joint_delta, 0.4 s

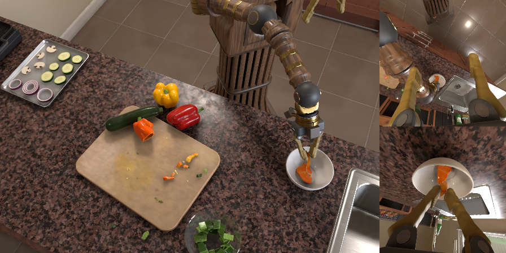R joints 117 -19 -27 41 32 -50 3, 731 -146 103, 49 -2 -87, 8 100 2, 9. L joints 153 -15 32 39 -3 -110 34, 433 -8 382, 0 0 -100, 0 100 0, 100. Torso joints 347. Camera 1108 -636 1123, -50 14 -85, 33 94 -3

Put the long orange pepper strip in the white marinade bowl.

R479496507521502540494499
